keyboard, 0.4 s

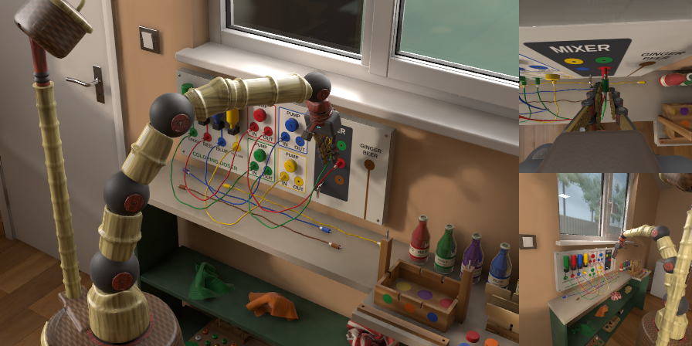R 212 1070 1952, 21 93 30, 82 0 -57, 13. Base. Camera 1346, 0 50 87, 100 0 0

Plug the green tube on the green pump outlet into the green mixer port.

> d11 r1 w17 x2
